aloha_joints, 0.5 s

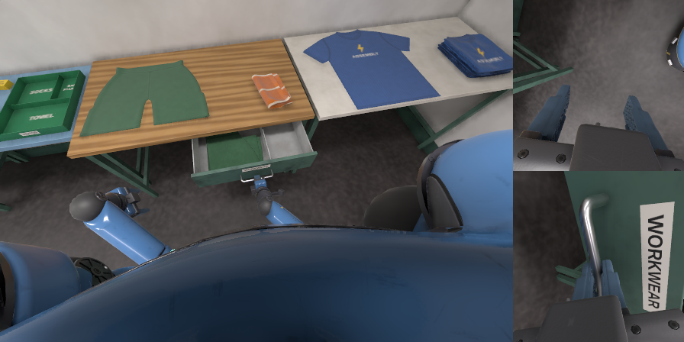R joints -34 -18 93 -47 -38 -28, 443 -90 46, 80 0 -61, 61 0 80, 12. L joints 38 -8 132 12 -108 -104, 368 382 222, 32 0 -95, -90 -31 -31, 70. Torso joints 630. Base. Camera 93 -12 894, 42 -9 -90, -20 -98 0
[0.660, -0.141, 2.296, 0.212, -1.883, -1.823, 0.75, -0.596, -0.310, 1.630, -0.814, -0.662, -0.490, 0.13, 0.630, 0.000, 0.000, 0.000]

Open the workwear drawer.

[0.664, -0.144, 2.302, 0.215, -1.884, -1.826, 0.75, -0.630, -0.346, 1.660, -0.820, -0.685, -0.462, 0.00, 0.630, 0.000, 0.000, 0.000]
